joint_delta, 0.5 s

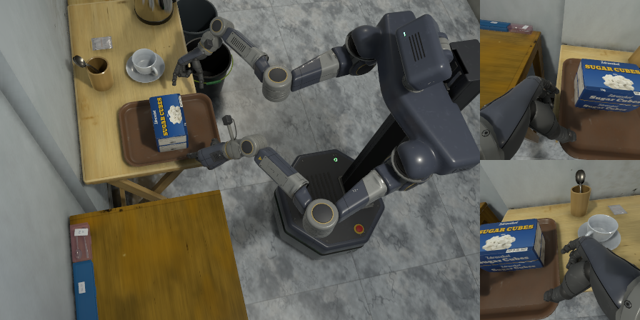R joints -6 87 95 68 -42 -82 -32, 639 -335 85, 14 61 -78, 93 -35 -12, 59, tips 15 -4 124, 15 98 125, 6 43 74, -10 40 66, -21 39 60. L joints 14 86 -94 74 51 -51 111, 638 -69 86, 14 -61 -78, -93 -35 11, 59, tips 15 4 124, 15 -97 125, 6 -44 74, -10 -40 66, -21 -39 59. Torso joints 458. Camera 787 602 1487, -17 -39 -90, -97 22 9

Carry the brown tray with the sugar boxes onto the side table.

R500502498501498498502499t500500500i500499500m500500500r500500500l500500500 L500502502499503499496501t500501500i500499500m500500500r500500500l500500500 T491
